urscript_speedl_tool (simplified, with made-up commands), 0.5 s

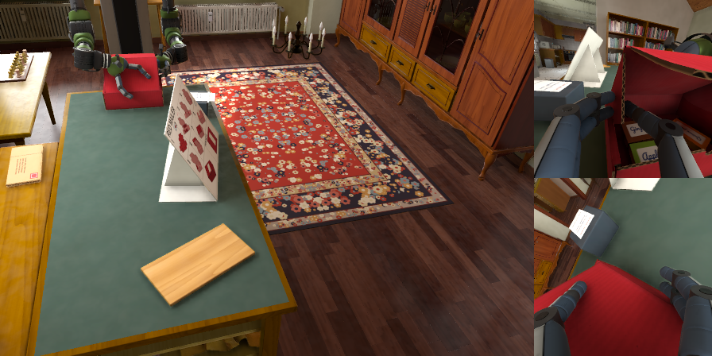R -505 839 1686, 71 69 -10, -56 48 -67, 101, tips 0 -60 145, 12 58 147, -12 58 147. L -450 829 1805, 1 4 -100, -100 0 -1, 8, tips 0 6 143, 12 -19 147, -12 -20 146. Base. Camera 942, 4 61 79, 100 -6 0

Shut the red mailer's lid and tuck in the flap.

right: speedl(in_tool([0.000, 0.000, 0.000, 0.00, 0.00, 0.00]), a=5)
right: rq_move(55)
right: set_thumb([0.000, 0.002, 0.000])
right: set_index([0.000, 0.000, 0.000])
right: set_middle([0.000, 0.000, 0.000])
left: speedl(in_tool([0.000, 0.000, 0.000, 0.00, 0.00, 0.00]), a=5)
left: rq_move(198)
left: set_thumb([0.000, 0.019, 0.003])
left: set_index([0.000, 0.002, 0.000])
left: set_middle([0.000, 0.005, 0.001])
set_base([0.000, 0.000, 0.000])
